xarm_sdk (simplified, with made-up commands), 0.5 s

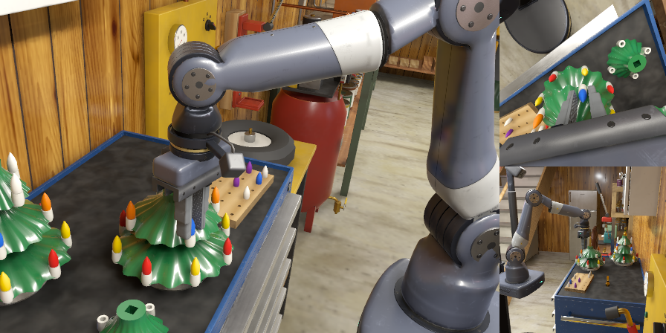R 413 283 128, 0 0 -100, 8 100 0, 21. Base. Camera 89 762 529, 40 -79 -46, -87 -49 9
arm.set_servo_cartesian([412.7, 283.3, 128.1, -179.8, 0.1, 175.2])
arm.set_gripper_position(164)
base.move(0.0, 0.0, 0.0)

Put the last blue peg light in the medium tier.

arm.set_servo_cartesian([418.4, 248.9, 182.3, -179.6, 0.0, 173.9])
base.move(-0.1, -0.3, 0.0)
